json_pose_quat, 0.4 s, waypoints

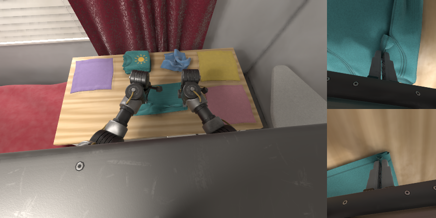R 452 -158 881, -17 1 -99, -99 0 17, 4. L 496 62 883, 0 0 -100, -93 38 0, 5. Base. Camera 109 -5 1617, 40 -4 -91, -9 -100 0
{"right": {"position": [0.452, -0.158, 0.881], "rotation": [0.057, 0.704, -0.705, -0.062], "gripper": 0.004}, "left": {"position": [0.496, 0.062, 0.883], "rotation": [0.000, 0.559, -0.829, 0.002], "gripper": 0.005}, "base": [0.000, 0.000, 0.000]}

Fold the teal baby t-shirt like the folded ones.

{"right": {"position": [0.462, -0.158, 0.882], "rotation": [0.059, 0.704, -0.705, -0.064], "gripper": 0.022}, "left": {"position": [0.505, 0.059, 0.881], "rotation": [-0.021, 0.563, -0.826, 0.015], "gripper": 0.021}}
